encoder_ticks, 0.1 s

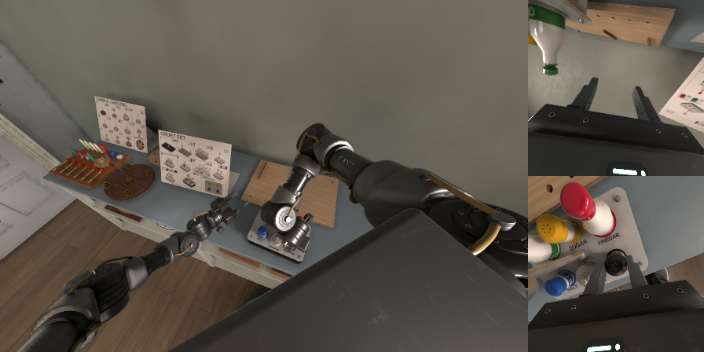R joints 72 19 -132 125 -76 -44 82, 300 -253 100, 12 -21 -97, -86 -52 0, 36. L joints 46 6 -100 56 19 18 57, 555 -136 144, 35 -93 -14, 94 35 0, 62. Torso joints 892. Base. Camera 117 -34 814, 58 -29 -76, -45 -89 0
2862,2262,552,3470,1184,1549,2980,36,2567,2119,912,2689,2262,2251,2697,62,892,0,0,2048

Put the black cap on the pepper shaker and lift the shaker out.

2866,2274,555,3479,1193,1546,2970,27,2568,2118,913,2687,2261,2252,2698,62,892,0,0,2048
